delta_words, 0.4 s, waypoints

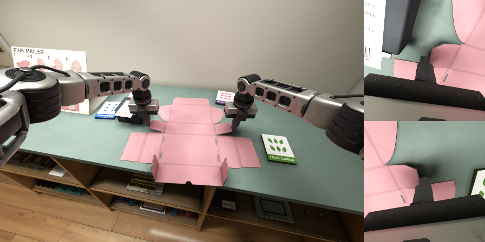R 229 459 446, 1 100 0, 100 -1 -6, 0. L -153 459 469, -1 100 0, 100 1 -6, 0. Base. Head 3 43. Camera 1297, 0 69 73, 100 0 0

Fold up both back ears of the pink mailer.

R left 41 up 24 away 2 tipleft 3 L right 40 up 24 near 3 tipright 3 B500500500
